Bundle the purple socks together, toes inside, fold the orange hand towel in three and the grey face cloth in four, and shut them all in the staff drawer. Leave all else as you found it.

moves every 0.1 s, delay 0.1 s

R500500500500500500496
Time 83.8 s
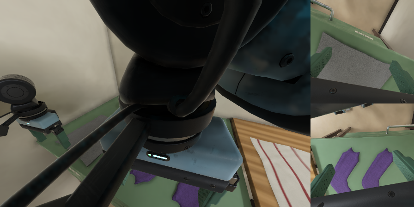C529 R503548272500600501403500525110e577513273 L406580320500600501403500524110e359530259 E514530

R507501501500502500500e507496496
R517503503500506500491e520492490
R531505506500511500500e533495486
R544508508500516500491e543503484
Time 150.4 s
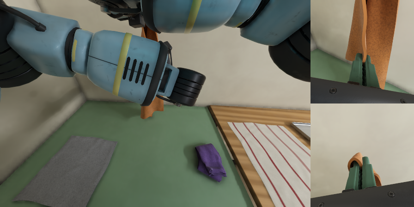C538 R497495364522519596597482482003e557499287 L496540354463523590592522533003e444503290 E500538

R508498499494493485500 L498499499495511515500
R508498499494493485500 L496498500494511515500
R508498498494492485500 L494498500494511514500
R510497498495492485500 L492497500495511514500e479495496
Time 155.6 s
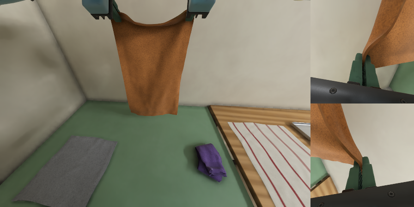C538 R529496359508550586505413550003e589497281 L470496364508550586495587450003e405500280 E500538

hold
hold
hold
hold
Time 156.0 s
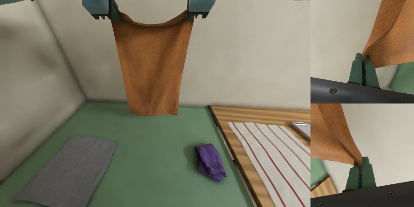C538 R529496359508550586505413550003e589497281 L470496364508550586495587450003e405500280 E500538

hold
R500511496496500500500 L499511495496500501500
R500523490491500500500 L499524489492500501500
R499535482487500500500 L498536482487500501500
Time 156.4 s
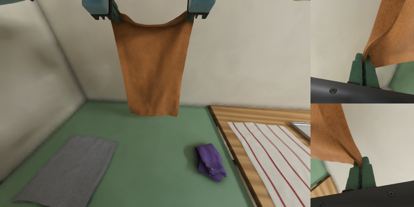C538 R529500357508553584505415553003e590498281 L470500363508553584495585447003e404501280 E500538

R498542475484501501500 L497543475483500502500
R498544469483501501500 L497544468483500502500
R498541464484500501500 L497542464484499501500
R497540461484500501500 L496541461484499501500e487506496
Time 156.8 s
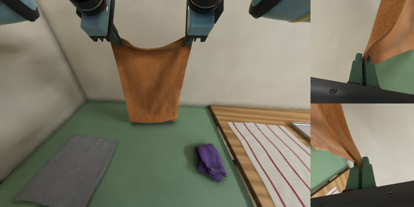C538 R528517346507571570506429570003e593503283 L469517351507571571493571430003e399505280 E500538

R497539461484500501500 L496539461484500502500e489505496
R497539461484500501500 L496539461484500502500e489507497
R497539461485500501500 L496539461484500501500e490509499
R497539461485500502500 L496538461485500501500e490510499
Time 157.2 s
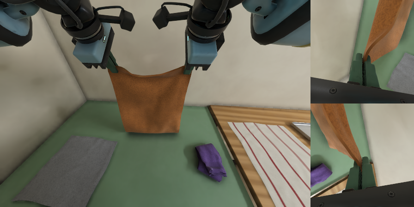C538 R526534329505584553507446584003e596507284 L467535334505585553492553416003e394508279 E500538

R497539461484500502500 L496539461485500502500e491511500
R497540461484500501500 L496540460484500502500e492512501
R496538461484500501500 L497538461484500501500e493511501
R496539461484500501500 L496539461484500501500
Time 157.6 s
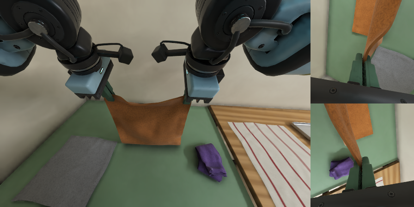C538 R525551312503594534508466594003e598513287 L466551317503594533491534406003e390512279 E500538

R497539461484501501500e502515506 L496539461484500502500
R497539461484501501500 L496538461484500502500
R497538462484500502500 L497537462485500501500
R497538462484500502500 L497538461484500501500
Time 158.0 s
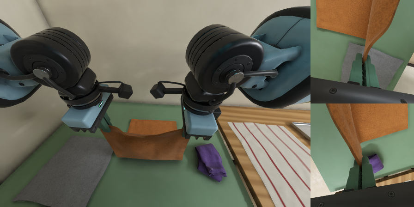C538 R523568295502599511509489599003e599521290 L464568301501599511491511401003e388519281 E500538

R497537462485500501500 L496538462484500501500
R497538461485500501500 L496537462485500501500e498518504
R497535464485500501500e499524506 L496535463486500502500e497516504
R498526473489500501500 L498526472489500501500
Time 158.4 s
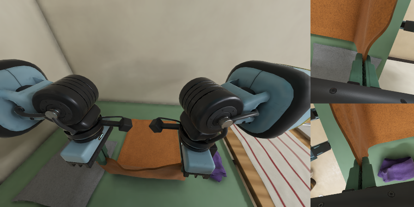C538 R522585279500599489509511599003e598532293 L463585284499599489491489401003e387527282 E500538

R498518481492500501500 L499518481492500501500
R499509490 L499509491495500500500
hold
R500500500 L500500500
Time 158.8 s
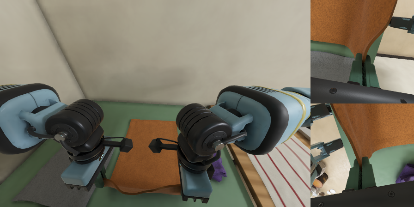C538 R521591272499598480509520597003e598536294 L462592277498598479491479403003e386531283 E500538

hold
hold
hold
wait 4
R500502510503499500500 L500502509503499500500
